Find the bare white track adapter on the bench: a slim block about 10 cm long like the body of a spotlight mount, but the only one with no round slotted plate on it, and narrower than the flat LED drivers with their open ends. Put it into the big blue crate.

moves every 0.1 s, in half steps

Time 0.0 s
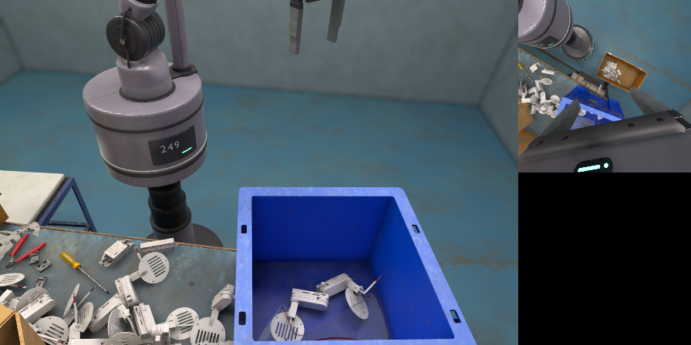C541 R531579454500600500579500561110e455507476

hold
R492506497500498500500
R483514492500496500495
R466526484500492500500
R449540476500486500490
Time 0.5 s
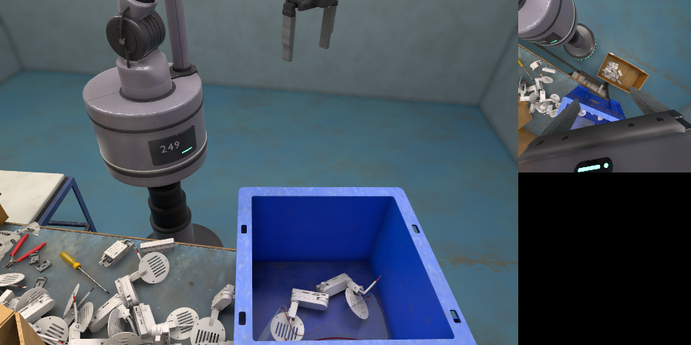C541 R526583451500600500576500565110e452505476

R433550470500482500500
R425556467500480500486
R424558465500480502500
R422560464498480502496
R422560464498480502500
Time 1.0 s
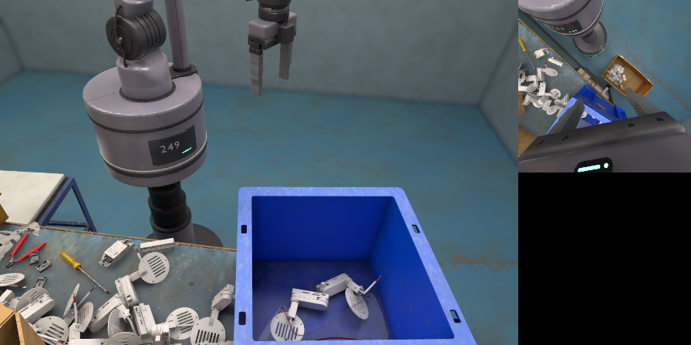C541 R507598442501600500563499578092e440502475

R422558464498480502495
R424558465498480502500
R424560465500480502495
R422560464500480502500
R422560462498480502496
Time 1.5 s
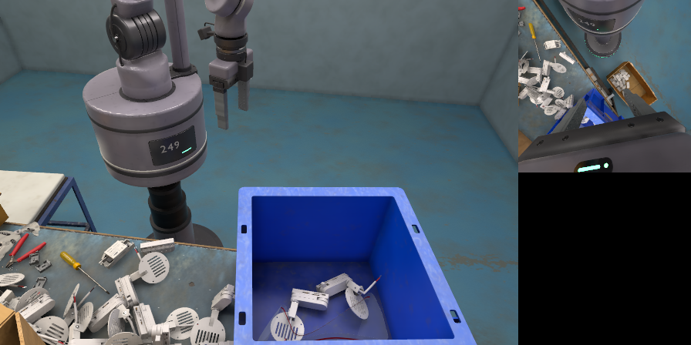C541 R483617432501600501545499589078e435501473

R422560462498480502500
R422560464498480502496
R424560465498480502500
R424560465498480502495
R422560462498480502500
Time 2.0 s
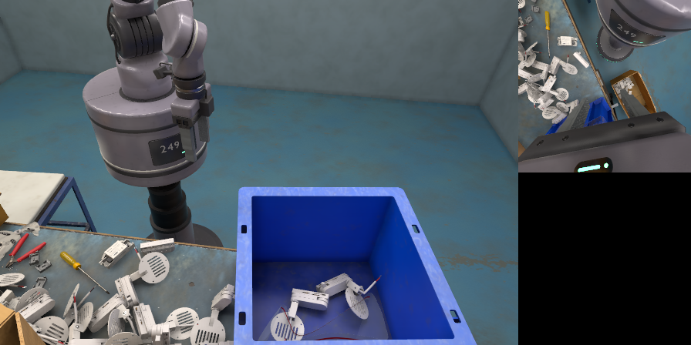C541 R462634422501600501527498596069e435503464

R422560462498480502495
R424564465496480502500
R428570465496480502495
R435576468498478504500
R441582471498478504495
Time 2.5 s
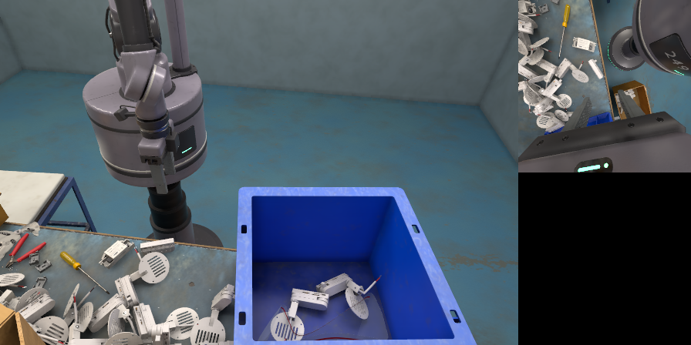C541 R443654413501600501506499600054e433511444

R449586476498478502500
R456592479498476502495
R466598482496476502500
R475600487496478502496
R485596490498480502500
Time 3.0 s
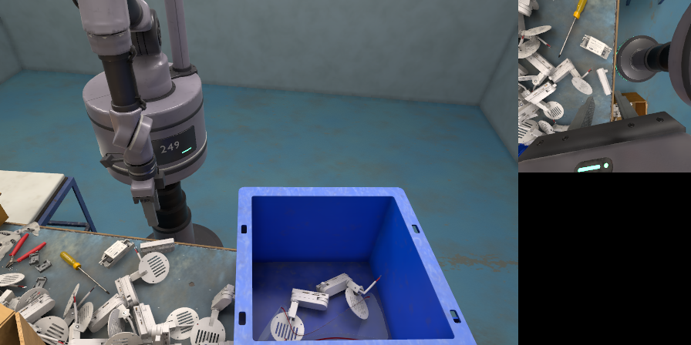C541 R433680409500600501485499599045e431531420

R493590495498480500500
R497574496498484500500
R500550498498490500500
R502528498
R500512500498498500500
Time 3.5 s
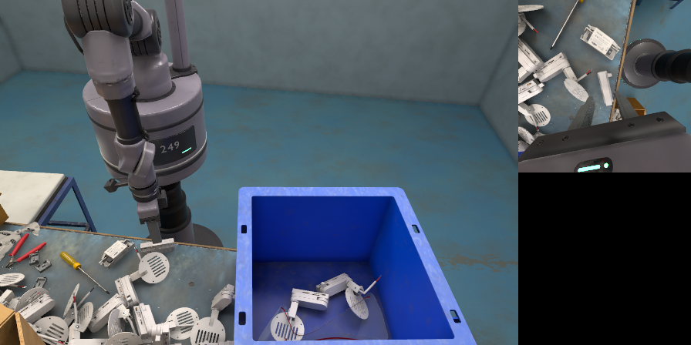C541 R432695408500600501474500597045e432547409

hold
hold
hold
R498512500
R494526501500502500500
R492540503
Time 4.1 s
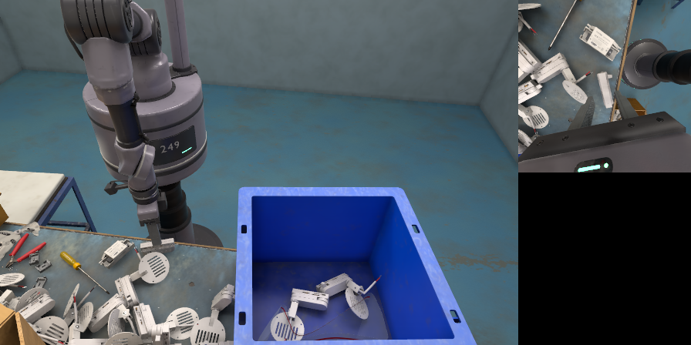C541 R431698408500600500475500597045e431550408

R494550503500502500500
R496554502
R498552502
R500540500
R500528500
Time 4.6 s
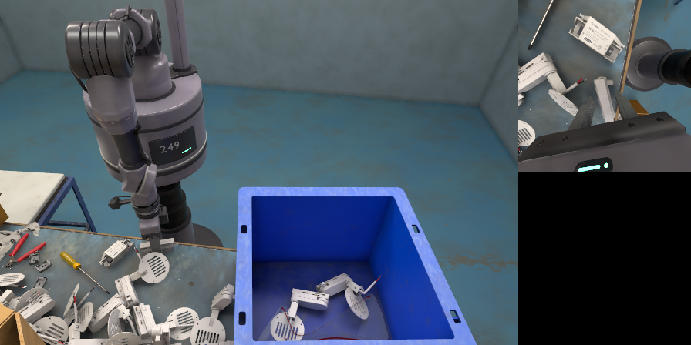C541 R430712408500600501476499597045e431564403

R500516500
hold
hold
R500498500500500500460
R500500500500500500460
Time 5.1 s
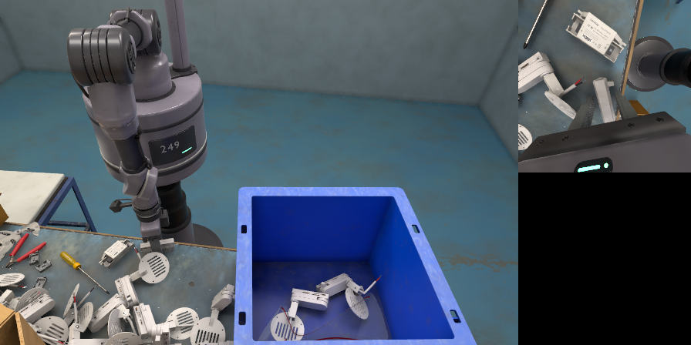C541 R430714408500600500476500597045e431566402

R500500500500500500460
R500500500500500500465
hold
hold
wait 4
R500484500
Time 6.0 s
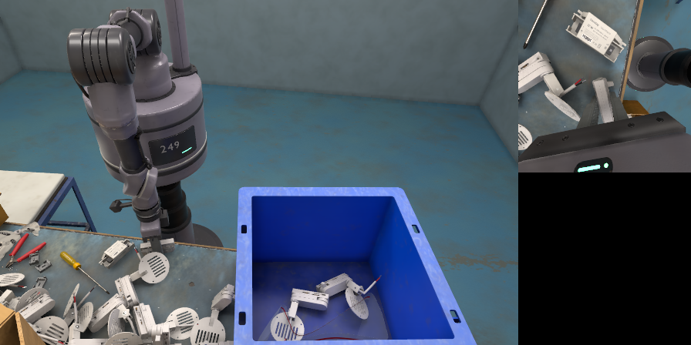C541 R430713408500600500476500597025e431566402

R500464500
R500440500500498500500
R500418500500492500500
R500404500502482500500
R500396500502474500500
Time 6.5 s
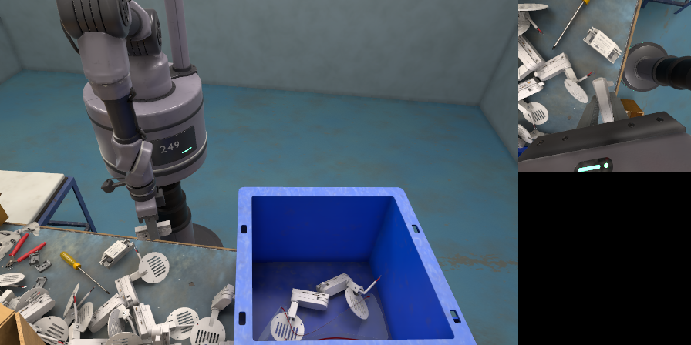C541 R430692408500600500466501594025e430547409

R500392500502470500500
R502392500502468500500
R504392498502466500500
R510394497502464500500
R521396494502464500500
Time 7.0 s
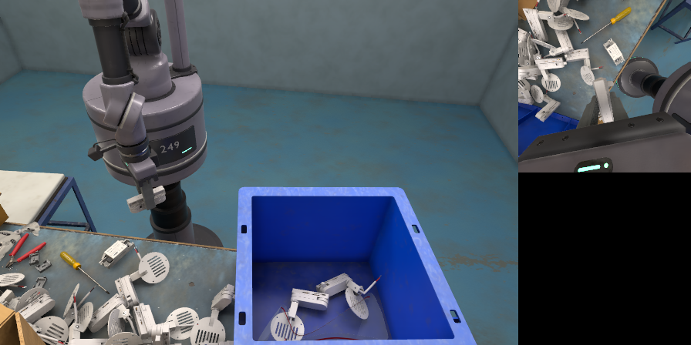C541 R431665408500600499441501581025e428520430

R531398490502464500500
R548404484502464500500
R563414479502464500500
R578430473502466498500
R590446469502470498500
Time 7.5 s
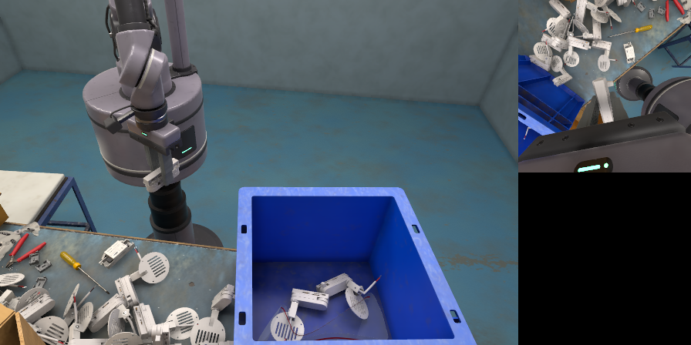C541 R448638403499600499416500554025e432508449

R599462467502472498500
R603474466502476498500
R605486464500480496500
R607496464500482496500
R607500464500484498500
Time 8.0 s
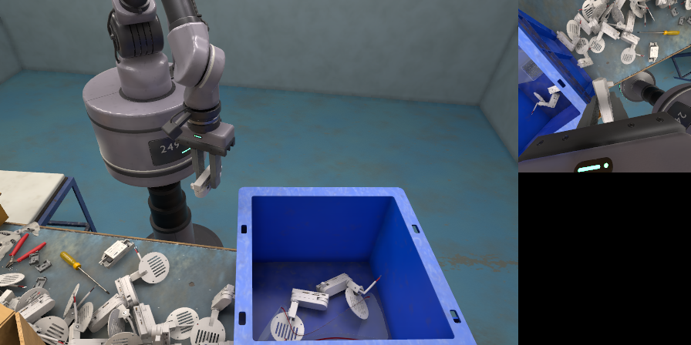C541 R476633393499600501407498536025e444512445

R607500464498484498500
R609500465498484496500
R607502464498484496500
R605514466500482498500
R599528467500478498500
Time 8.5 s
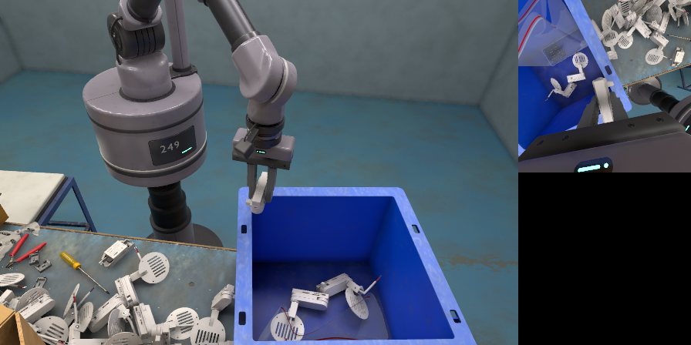C541 R505635384498600501402498520025e460526437

R578552475498474496500
R550570484498474496500
R525562491498480496500
R508544497498486498500
R502524500
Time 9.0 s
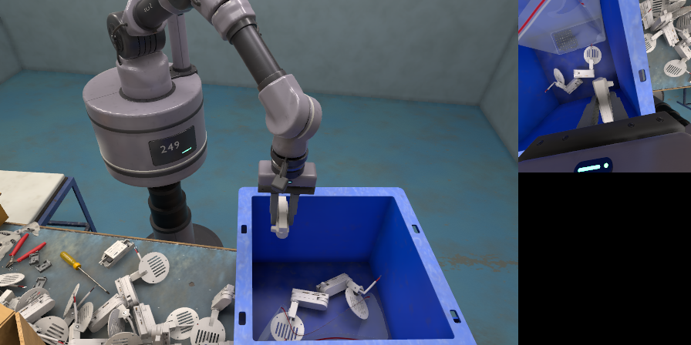C541 R514649381499600501400499502025e469540431

hold
hold
hold
R502516500
R504536502
R507562507
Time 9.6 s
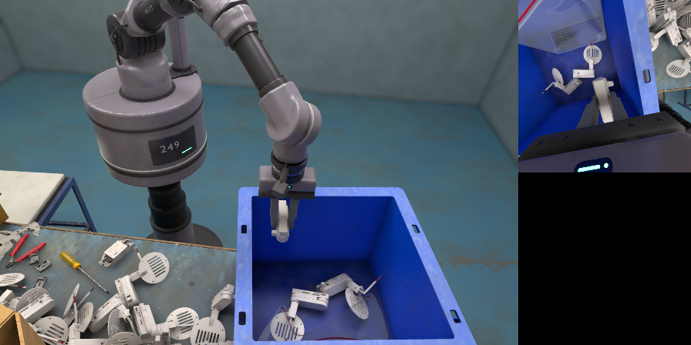C541 R515654381499600501400499502025e470542430

R509582509498500498500
R509596509
R507604507
R505610505
R504610502
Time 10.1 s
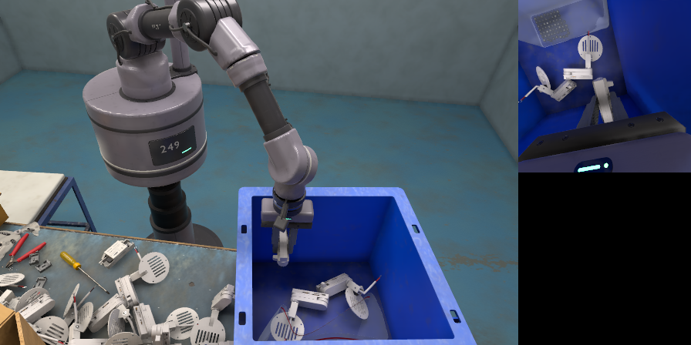C541 R517680383499600501400499502025e476559426

R502610500
R500608500
R500596500
R500578498
R500556500
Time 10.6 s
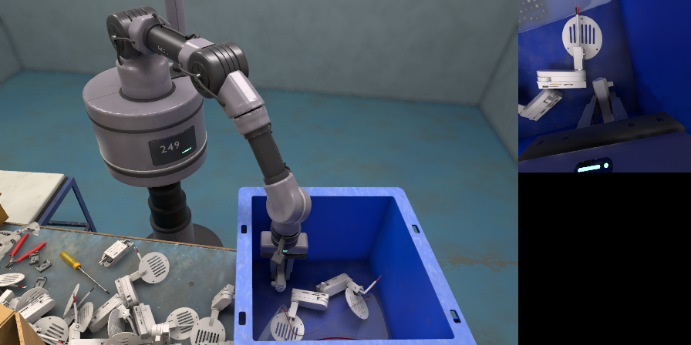C541 R517708384499600501400499502025e479582423

R500536500
R500518500
hold
hold
R500500500
hold
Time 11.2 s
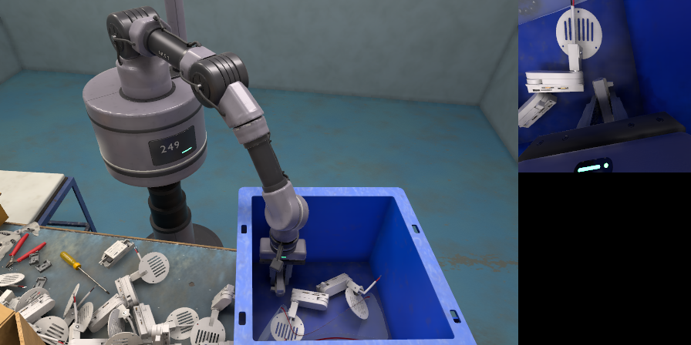C541 R517712384500600500400500502025e479586423

hold
hold
R500500500500500500521
hold
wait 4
R500496500
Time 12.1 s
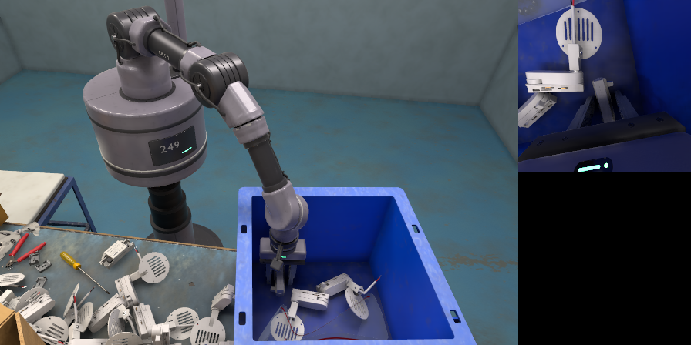C541 R517712384500600500400500502046e479586423

R500482500
R500462498
R500440500
R500420500502500500505
R500404500
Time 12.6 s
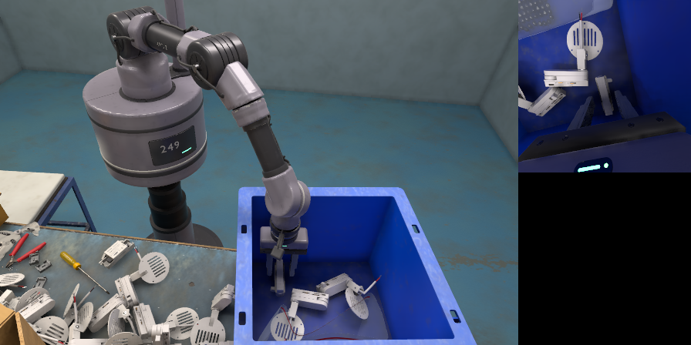C541 R517699383501600500400501502046e478573424

R500396500502500502509
R500394502
R500396502502500502504
R500396500
R500394500502500502504
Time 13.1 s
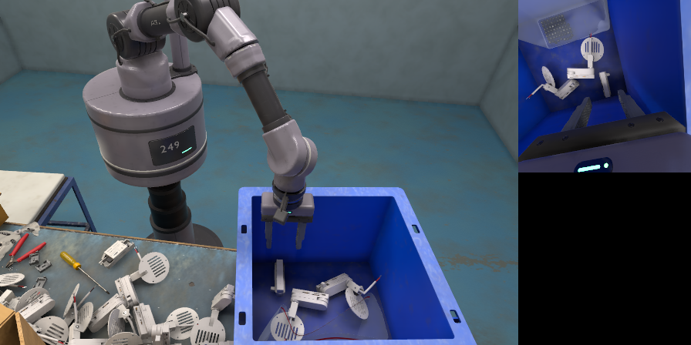C541 R517670383501600499400501502059e474551428

R500394500
R498396500502498502504
R500404500
R500420500
R500442500
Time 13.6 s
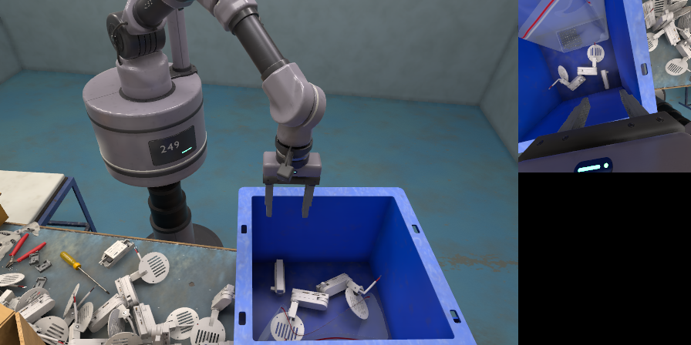C541 R517643383501600499400501501067e469536434

R500464500
R500484500
hold
hold
hold
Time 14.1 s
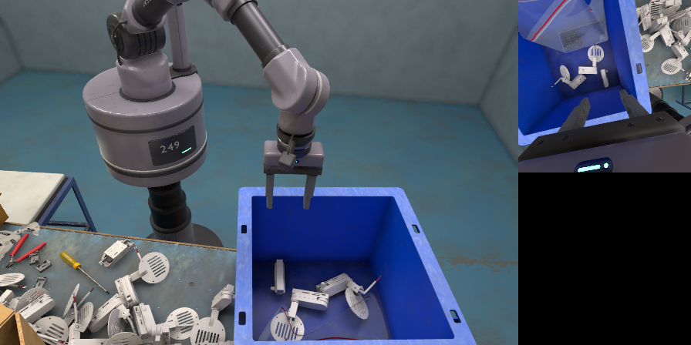C541 R517638383500600500400500501067e468534435

hold
hold
hold
hold
hold
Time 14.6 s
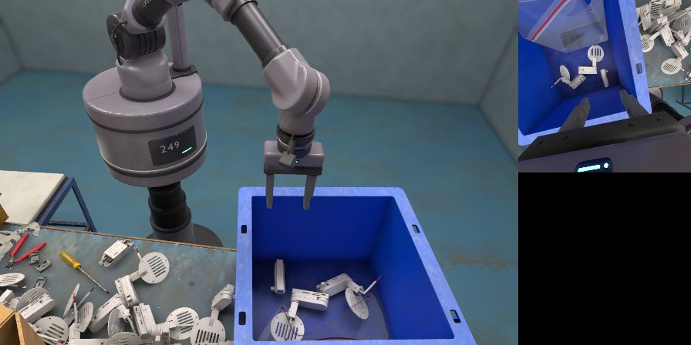C541 R517638383500600500400500501067e468535435

done
